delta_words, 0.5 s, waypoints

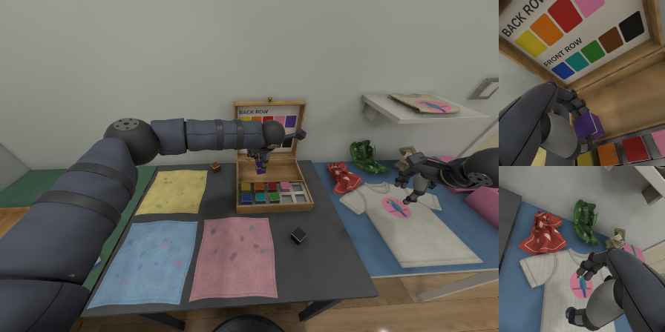R 468 398 325, 0 100 0, 37 0 93, 51, tips 14 14 124, 24 80 125, 6 81 125, -9 40 66, -22 39 59. L 46 428 489, 0 100 0, 25 0 -97, 31, tips 14 -23 124, 24 -69 126, 6 -70 125, -10 -42 56, -22 -42 51. Base. Head 5 42. Camera 1370, 0 67 74, 100 0 0

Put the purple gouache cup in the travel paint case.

R right 0 open 1t500500500i500500500m500500499r500500500l500500500 L right 150 down 14 near 30 cw 11 close 15t501485497i499508498m500506498r500501501l500500500 E500500
